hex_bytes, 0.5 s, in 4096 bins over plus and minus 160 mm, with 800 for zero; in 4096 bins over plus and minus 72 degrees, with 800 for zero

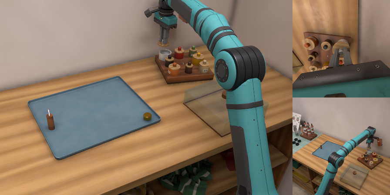R 107 617 1294, 0 100 0, -55 0 84, 15. Base. Camera 748, 3 59 81, 100 -4 0

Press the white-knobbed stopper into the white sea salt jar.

7AF81583E800800800FFF800800800
